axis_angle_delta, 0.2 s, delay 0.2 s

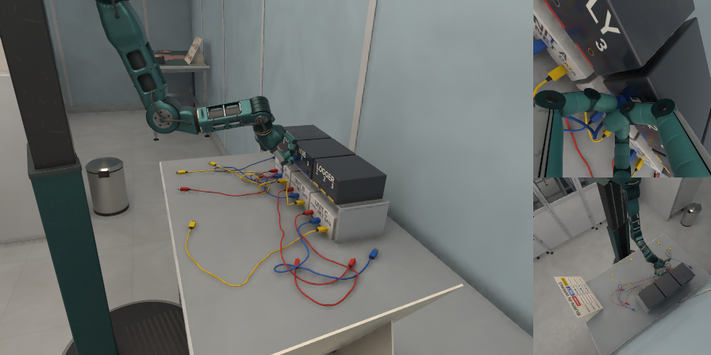R 565 -121 144, 72 -15 -68, 14 -92 36, 14, tips 0 -15 136, -11 -6 123, -16 9 136. Base. Camera -112 -1034 596, 48 77 -42, 85 -52 3

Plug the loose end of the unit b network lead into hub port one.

position: -0.3 0.0 -0.1; rotation: -0.44 -0.84 -0.32 0.4; gripper: 0.0; thumb: 0.0 0.3 -0.3; index: 1.3 0.8 1.0; middle: 0.5 -0.3 -0.3
base: 0.0 0.0 0.0
